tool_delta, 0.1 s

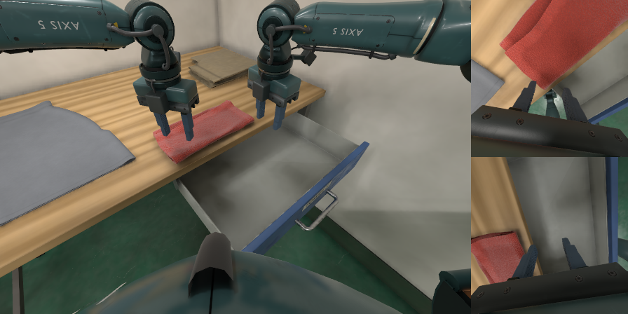R 84 285 409, 5 100 8, 63 3 -78, 48. L -134 281 351, -1 100 -1, 96 0 -28, 50. Base. Head -5 46. Camera 1183, 0 72 69, 100 0 0

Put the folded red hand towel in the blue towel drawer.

R498464503500502500500 L509490500500500518503 B500500500 E500500
